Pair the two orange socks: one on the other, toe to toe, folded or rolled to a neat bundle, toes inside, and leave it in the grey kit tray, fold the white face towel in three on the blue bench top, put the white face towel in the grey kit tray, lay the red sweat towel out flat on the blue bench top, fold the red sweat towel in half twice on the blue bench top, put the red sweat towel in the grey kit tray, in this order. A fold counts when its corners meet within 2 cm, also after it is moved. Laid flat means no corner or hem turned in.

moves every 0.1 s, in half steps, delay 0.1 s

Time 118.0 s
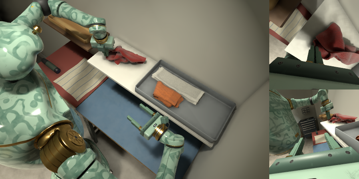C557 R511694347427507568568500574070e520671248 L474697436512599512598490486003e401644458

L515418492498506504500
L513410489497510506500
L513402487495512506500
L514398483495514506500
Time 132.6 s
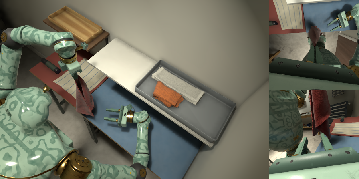C557 R473757372401509513513500599046e518756293 L442687386500600500559500419003e378655411

hold
hold
hold
hold
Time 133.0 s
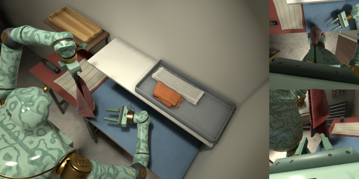C557 R473757372401509513513500599046e518756293 L442687386500600500559500419003e378655411

hold
hold
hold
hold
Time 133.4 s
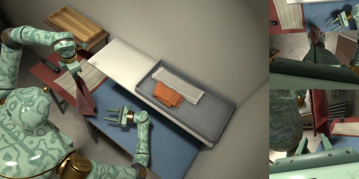C557 R473757372401509513513500599046e518756293 L442687386500600500559500419003e378655411

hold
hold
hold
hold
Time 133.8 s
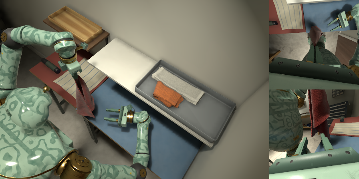C557 R473757372401509513513500599046e518756293 L442687386500600500559500419003e378655411

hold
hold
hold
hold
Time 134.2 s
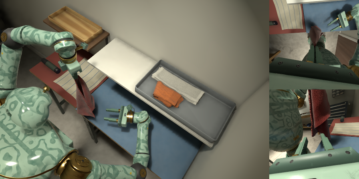C557 R473757372401509513513500599046e518756293 L442687386500600500559500419003e378655411

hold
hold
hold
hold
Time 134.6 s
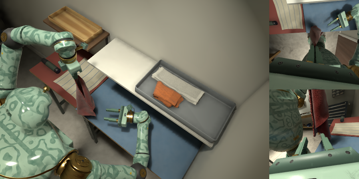C557 R473757372401509513513500599046e518756293 L442687386500600500559500419003e378655411

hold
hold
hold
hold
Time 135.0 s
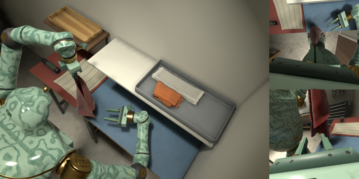C557 R473757372401509513513500599046e518756293 L442687386500600500559500419003e378655411

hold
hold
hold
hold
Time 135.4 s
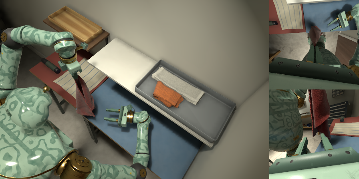C557 R473757372401509513513500599046e518756293 L442687386500600500559500419003e378655411

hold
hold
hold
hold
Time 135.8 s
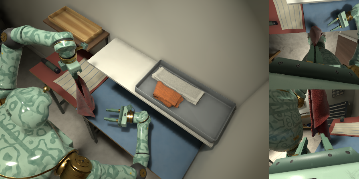C557 R473757372401509513513500599046e518756293 L442687386500600500559500419003e378655411

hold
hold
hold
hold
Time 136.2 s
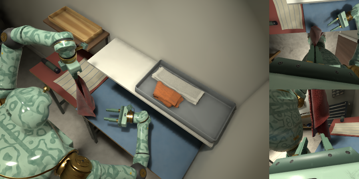C557 R473757372401509513513500599046e518756293 L442687386500600500559500419003e378655411

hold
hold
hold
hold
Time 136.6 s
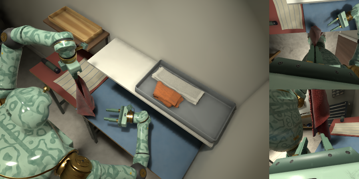C557 R473757372401509513513500599046e518756293 L442687386500600500559500419003e378655411

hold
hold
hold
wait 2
R495500493500506500500
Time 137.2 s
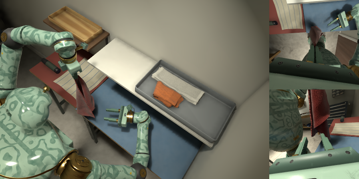C557 R473757372401509513513500599046e518756293 L442687386500600500559500419003e378655411

R492502485500516500500
R484504476502526500500
R481502472502532500500
R475504475500532500500
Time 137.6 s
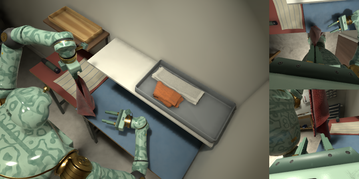C557 R470758367405509530530500595046e517758279 L442687386500600500559500419003e378655411

R472504483500526500500
R464502498500516500500
R458502514500508500495
R453504521
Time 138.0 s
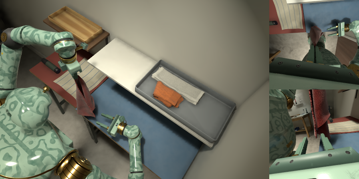C557 R462759367410509543543500590041e514760271 L442687386500600500559500419003e378655411

R453504521500500500490
R460502518
R466502514500500500485
R475502511
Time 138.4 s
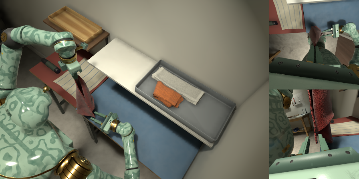C557 R453760371410509543543500590016e511764276 L442687386500600500559500419003e378655410

R485500506500500500491
R494500501
R496500500500500500497
R498500500
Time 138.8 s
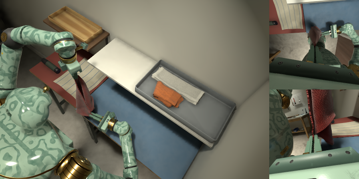C557 R451760372410509543543500590003e511765277 L442687386500600500559500419003e378655411

R498500502
hold
hold
hold
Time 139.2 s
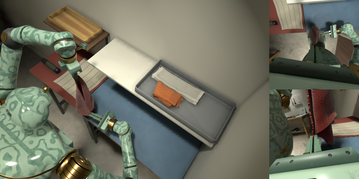C557 R451760372410509543543500590003e510765278 L442687386500600500559500419003e378655411

hold
hold
hold
hold
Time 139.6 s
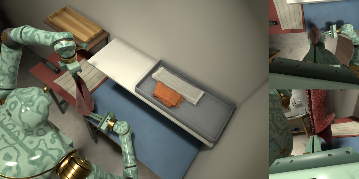C557 R451760372410509543543500590003e510765278 L442687386500600500559500419003e378655411

R505496492498502496500 L494504501498492498500
R514492485495504489500 L487510505494482495500
R527486475490506481500 L479516510491470493500
R538482468485508472500 L472522513487460489500
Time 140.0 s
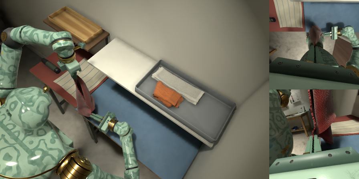C557 R454759369412518545546500589003e514760274 L439690387504600496569495428003e374658415

R542478462481512470500 L468526515485452488500
R543476460481512468500 L468530515483448488500
R542474462481512468500 L471534511479448490500
R540470466479512468500 L473536509477446491500
